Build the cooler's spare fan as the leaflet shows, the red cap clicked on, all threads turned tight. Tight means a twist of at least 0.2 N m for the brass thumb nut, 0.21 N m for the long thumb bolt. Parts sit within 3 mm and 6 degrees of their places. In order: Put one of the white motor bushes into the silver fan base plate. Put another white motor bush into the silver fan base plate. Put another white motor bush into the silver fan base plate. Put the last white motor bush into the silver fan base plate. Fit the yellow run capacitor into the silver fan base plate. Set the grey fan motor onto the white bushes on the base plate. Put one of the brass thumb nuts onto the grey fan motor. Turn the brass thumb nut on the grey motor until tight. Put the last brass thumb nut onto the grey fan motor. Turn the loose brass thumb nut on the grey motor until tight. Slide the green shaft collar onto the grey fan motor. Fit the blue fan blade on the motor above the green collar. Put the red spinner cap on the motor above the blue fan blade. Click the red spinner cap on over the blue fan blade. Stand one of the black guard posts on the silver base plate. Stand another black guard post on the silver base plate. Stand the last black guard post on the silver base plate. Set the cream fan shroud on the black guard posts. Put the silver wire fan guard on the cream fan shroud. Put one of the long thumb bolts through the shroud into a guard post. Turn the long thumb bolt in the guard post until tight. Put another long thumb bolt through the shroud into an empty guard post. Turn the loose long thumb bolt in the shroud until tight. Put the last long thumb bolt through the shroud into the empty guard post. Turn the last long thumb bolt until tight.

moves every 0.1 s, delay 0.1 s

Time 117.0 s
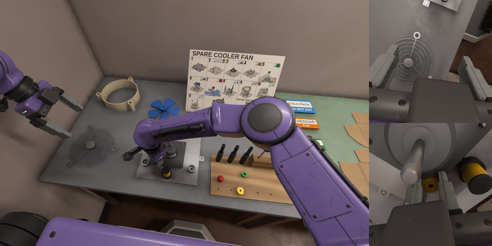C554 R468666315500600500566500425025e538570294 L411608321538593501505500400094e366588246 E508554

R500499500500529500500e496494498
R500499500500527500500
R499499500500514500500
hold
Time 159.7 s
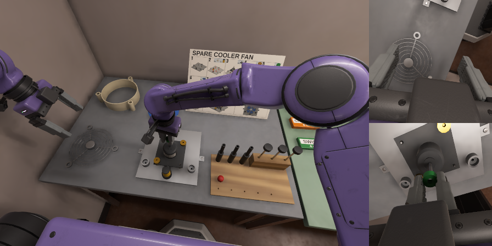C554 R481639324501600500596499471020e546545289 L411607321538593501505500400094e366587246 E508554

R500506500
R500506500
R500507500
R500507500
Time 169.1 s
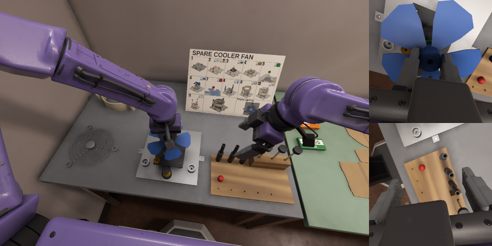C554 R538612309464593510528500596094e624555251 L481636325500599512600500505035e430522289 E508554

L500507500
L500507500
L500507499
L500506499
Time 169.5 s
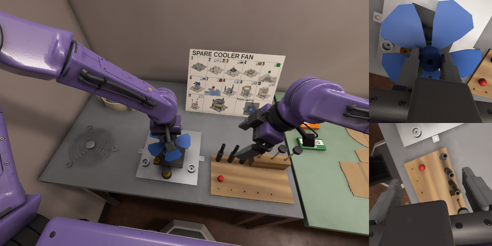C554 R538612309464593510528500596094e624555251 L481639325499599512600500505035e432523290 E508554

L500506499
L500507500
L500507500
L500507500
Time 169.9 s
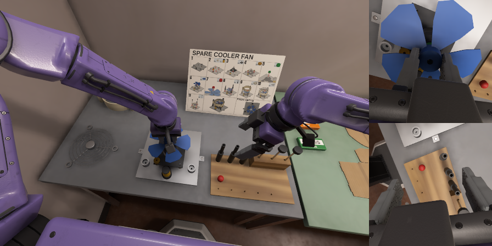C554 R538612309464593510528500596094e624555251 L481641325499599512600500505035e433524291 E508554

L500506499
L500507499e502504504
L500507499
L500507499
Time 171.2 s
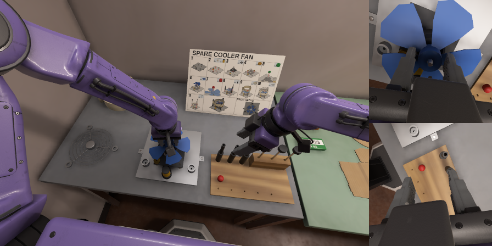C554 R538617308467594513536500593054e624556252 L481645325499599512600500505045e435526293 E508554

R494539492495533492500 L479466500502512500500e458487481
R494537491495534493500 L462463500503521500540e437491475
R494535491494535493500 L449466500504529499540e419500470
R494534491493535494500e473489533 L444471500505534498520e412511463
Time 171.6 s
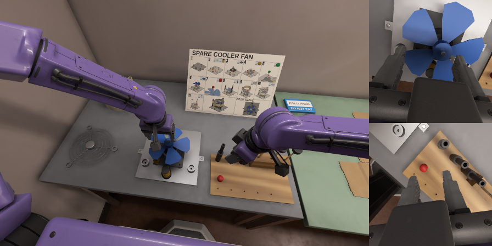C554 R536631305482597517570500572037e618551260 L473633325502599515599500488085e422522287 E508554

R495534492492535495500e471492533 L444476500506537498500e410525458
R496533492492534496500e472497530 L447479499506537498500e415538455
R497529493493529497500 L457483499505532498500e431542459
R498524494494524498500 L466487498503526499500e449541466
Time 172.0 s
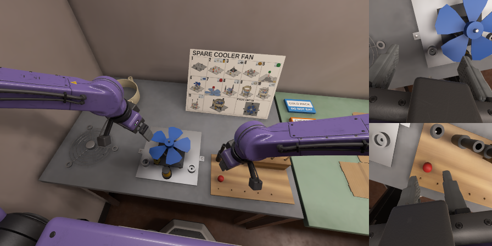C554 R534643302495599512593500536037e608548271 L454624325513597519584499446094e391529272 E508554

R498521495495520499500 L473489498502522499500e459546472
R499521496495518499500 L475489499502521499500e457573476
R498522496495517500500 L474489499502521498500e460599479
R497523496495517500500 L470490499502521498500
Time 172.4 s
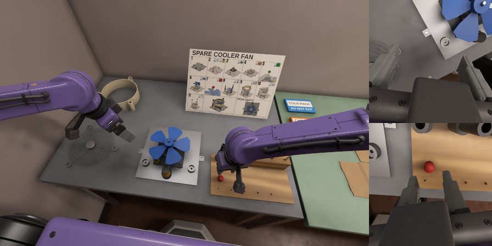C554 R533651300499600506599500512037e601549278 L444620324521596518566500425094e373548260 E508554

R497524497495517500500 L468490499502521497500e488591483
R499524497496514500500 L462486498502525497500e498570482
R501523498497511500500 L453482497501530496500e501547481
R501516499 L446479496501532496500e500524481
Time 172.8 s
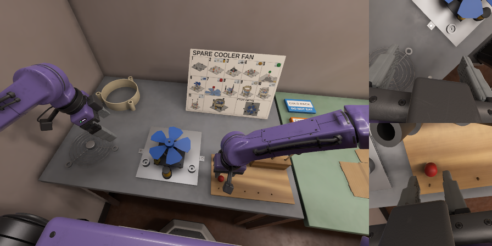C554 R533660299500600501600500492037e598553282 L433615323530595513541500409094e366582253 E508554

R499508499499503500500 L445480496501529496500e498503484
L454483497501522497500
L465487498500515499500
L480492499499508500500
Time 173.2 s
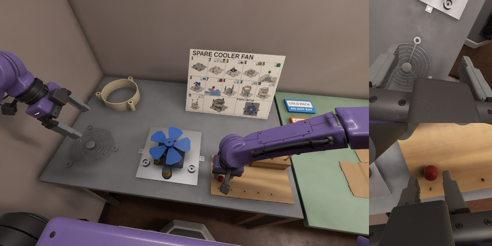C554 R533663299500600499599499488037e597555284 L415608322538593504509501400094e366588247 E508554

hold
L497499500
L499500500500500500500
hold
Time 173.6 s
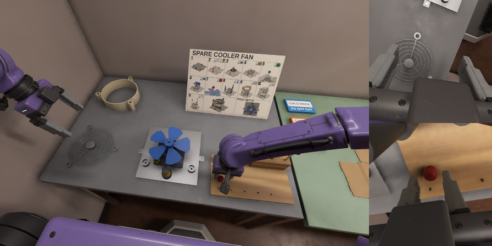C554 R532663299500600499599500488037e596555284 L411607322537593501505500400094e366588247 E508554

hold
R500509500
R500517500501500501500
R500521499
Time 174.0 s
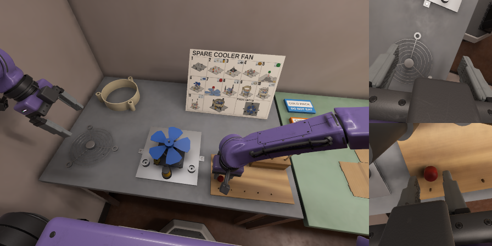C554 R532664299500600499599500488037e596556284 L411607322538593502505500400094e366588247 E508554

R500517499
R500510499
hold
hold
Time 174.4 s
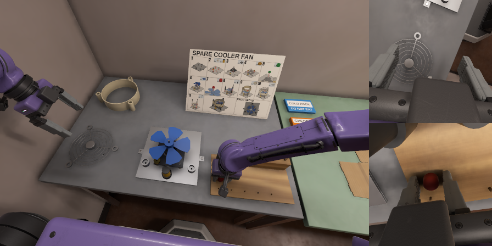C554 R532670299499600500599501488037e595559286 L411607322538593502505500400094e366588247 E508554

R501500500500500500477
hold
hold
R500500500
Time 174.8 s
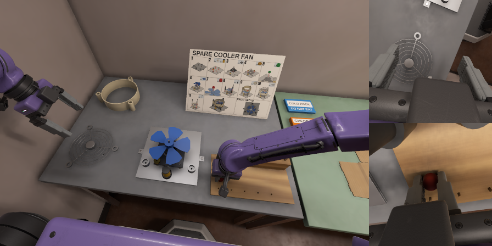C554 R533670299499600500599501488023e595559286 L411607322538593502505500400094e366588247 E508554

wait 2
R499488501500501500500e504495496
R497474502500503500500e504486493
R489458506500506500500e500476492
R480450510500509500500e491470495
R467451517500513500500e479472501
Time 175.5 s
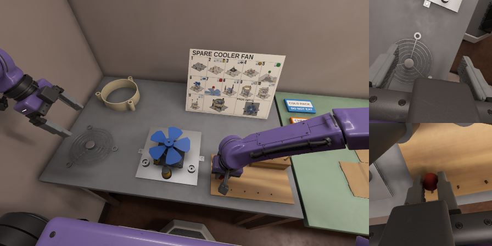C554 R531662299499600500599501485023e596555284 L411607322538593502505500400094e366588247 E508554

R458456522500515500500e468477507
R450465526499516500500e458485513
R446471529500516500500e454489514
R445476530500516500500e451494514
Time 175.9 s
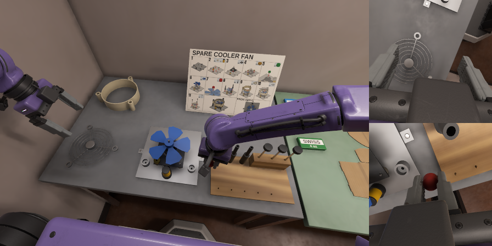C554 R518646306500600500595500468023e586546286 L411607322538593502505500400094e366588247 E508554

R444478530501516501500e450497512
R444479530501516501500e450501510
R444481529501514501500e449504508
R450488527500511501500e453509506
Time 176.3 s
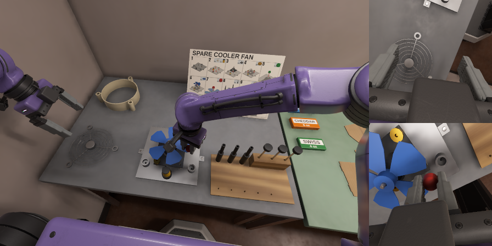C554 R498638317500600500586500450023e568545290 L411607322538593502505500400094e366588247 E508554

R458497522500508501500e459512505
R475508514e474513504
R489515507501502500500e487513504
R500513503e497509503
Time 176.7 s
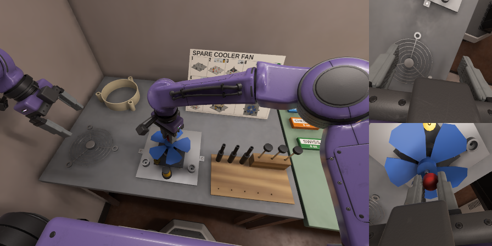C554 R482635324500600499580500440023e553548292 L411607322538593502505500400094e366588247 E508554

R502507501e499503501
hold
hold
hold
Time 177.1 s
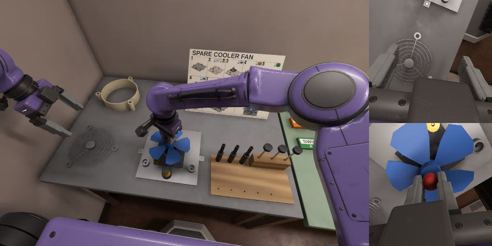C554 R481639325500600500580500440023e551550293 L411607322538593502505500400094e366588247 E508554

R500501500
R500501499
R500503499
R500504499
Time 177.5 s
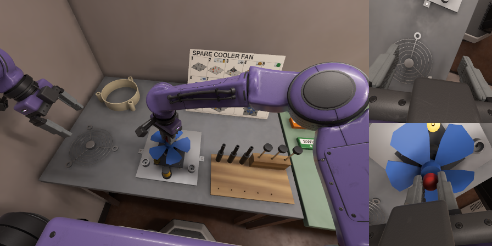C554 R481639325500600500580500440023e551550293 L411607322538593502505500400094e366588247 E508554

R500505500
R500506500
R500506500
R500506500
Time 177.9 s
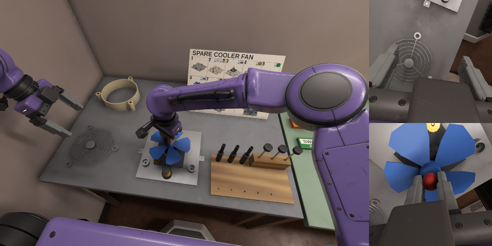C554 R481641325500600500580500440023e551551293 L411607322538593502505500400094e366588247 E508554

R500505500
hold
R500500500
hold
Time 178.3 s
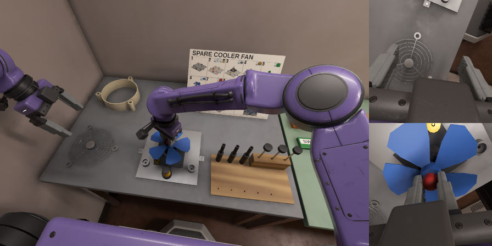C554 R481642325500600501580501440023e550552293 L411607322538593502505500400094e366588247 E508554

hold
hold
hold
hold
R500500500500500500510
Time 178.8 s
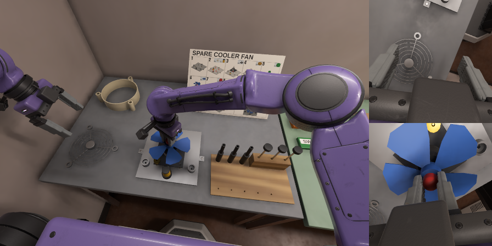C554 R481642325500600500580500440023e550552293 L411607322538593502505500400094e366588247 E508554

hold
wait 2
R501499500
R501491500
R501483500
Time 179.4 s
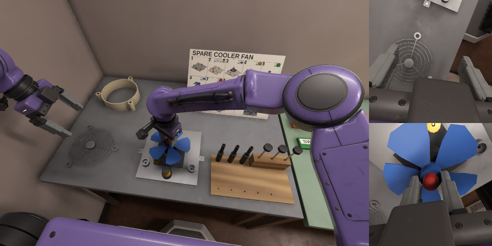C554 R481642325500600500580500440033e550552293 L411607322538593502505500400094e366588247 E508554

R501483500
hold
hold
hold
